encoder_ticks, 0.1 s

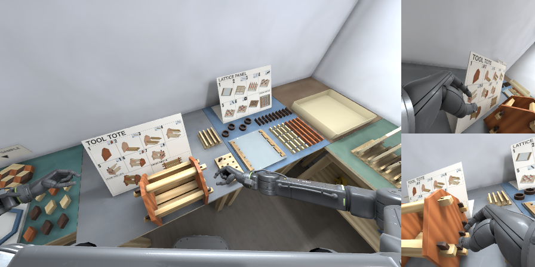R joints 41 56 -92 108 0 0 117, 368 -64 129, -26 79 -55, 96 27 -7, 9, tips 13 24 104, 13 55 105, 5 36 62, -8 34 55, -18 33 50. L joints -23 82 -29 66 15 69 125, 331 484 200, 7 -94 -32, -99 -11 9, 8, tips 12 -25 105, 13 -53 105, 5 -36 62, -8 -33 56, -18 -33 50. Torso joints 923. Base. Camera 128 3 738, 63 1 -78, 2 -100 0
2511,2686,1000,3278,2048,2052,3384,9,13,24,104,13,55,105,5,36,62,-8,34,55,-18,33,50,1781,2985,1721,2794,2222,2839,3468,8,12,-25,105,13,-53,105,5,-36,62,-8,-33,56,-18,-33,50,923,0,0,2048

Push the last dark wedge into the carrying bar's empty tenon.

2582,2645,962,3121,2050,2183,3427,8,13,24,104,12,55,105,5,37,62,-8,33,55,-18,33,50,1778,2987,1721,2796,2225,2839,3466,7,12,-25,104,13,-53,105,5,-36,62,-8,-33,55,-18,-33,50,922,0,0,2048
